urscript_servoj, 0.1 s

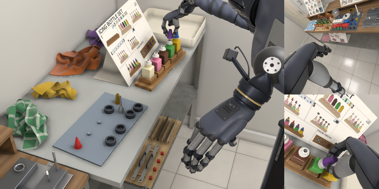R joints -48 22 77 96 55 -61 -5, 61 -718 169, -1 0 -100, 56 -83 0, 15, tips 14 32 124, 24 62 125, 6 62 125, -11 43 56, -22 41 51. L joints 79 53 -58 124 63 -97 61, 498 202 437, 0 0 -100, -100 0 0, 96, tips 15 12 123, 21 -106 124, 4 -106 125, -13 -107 122, -28 -104 102. Torso joints 888. Camera 856 610 997, -34 -71 -62, -90 44 0
servoj([-0.8357, 0.3778, 1.3386, 1.6821, 0.9516, -1.0703, -0.0880]) # right
rq_move(214) # right
set_thumb([0.014, 0.032, 0.124]) # right
set_index([0.024, 0.062, 0.125]) # right
set_middle([0.006, 0.062, 0.125]) # right
set_ring([-0.011, 0.043, 0.056]) # right
set_little([-0.022, 0.041, 0.051]) # right
servoj([1.3803, 0.9244, -1.0110, 2.1616, 1.0971, -1.6989, 1.0670]) # left
rq_move(0) # left
set_thumb([0.015, 0.012, 0.123]) # left
set_index([0.021, -0.106, 0.124]) # left
set_middle([0.004, -0.106, 0.125]) # left
set_ring([-0.013, -0.107, 0.122]) # left
set_little([-0.028, -0.104, 0.102]) # left
set_torso([0.888])

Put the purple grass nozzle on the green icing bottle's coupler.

servoj([-0.8155, 0.3684, 1.3178, 1.6567, 0.9472, -1.0400, -0.1075]) # right
rq_move(253) # right
set_thumb([0.016, 0.043, 0.121]) # right
set_index([0.023, 0.056, 0.123]) # right
set_middle([0.006, 0.057, 0.122]) # right
set_ring([-0.011, 0.043, 0.055]) # right
set_little([-0.021, 0.041, 0.052]) # right
